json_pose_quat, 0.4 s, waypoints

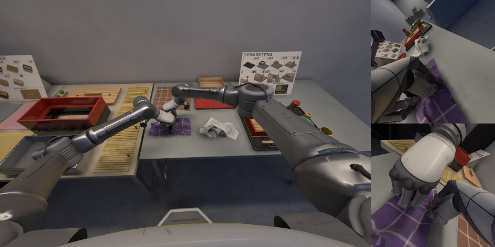R 676 68 837, -5 0 -100, 0 100 0, 0, tips 17 39 134, 26 51 135, 5 52 136, -11 51 132. L 597 67 837, 9 0 -100, 0 100 0, 0, tips 18 -45 134, 24 -56 135, 5 -55 135, -11 -51 132. Base. Head -3 50. Camera 132 -3 1452, 64 -3 -77, -5 -100 0
{"right": {"position": [0.676, 0.068, 0.837], "rotation": [0.024, -0.002, -1.000, -0.001], "gripper": 0.000, "thumb": [0.017, 0.039, 0.134], "index": [0.026, 0.051, 0.135], "middle": [0.005, 0.052, 0.136], "ring": [-0.011, 0.051, 0.132]}, "left": {"position": [0.597, 0.067, 0.837], "rotation": [0.043, 0.002, 0.999, -0.002], "gripper": 0.000, "thumb": [0.018, -0.045, 0.134], "index": [0.024, -0.056, 0.135], "middle": [0.005, -0.055, 0.135], "ring": [-0.011, -0.051, 0.132]}, "base": [0.000, 0.000, 0.000], "head": [-0.051, 0.873]}

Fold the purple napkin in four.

{"right": {"position": [0.677, 0.069, 0.852], "rotation": [0.025, -0.002, -1.000, -0.001], "gripper": 0.001, "thumb": [0.020, 0.070, 0.120], "index": [0.020, 0.035, 0.127], "middle": [0.005, 0.042, 0.130]}, "left": {"position": [0.597, 0.069, 0.850], "rotation": [0.042, 0.001, 0.999, -0.001], "thumb": [0.021, -0.073, 0.119], "index": [0.022, -0.041, 0.128], "middle": [0.005, -0.046, 0.131]}, "head": [-0.050, 0.873]}
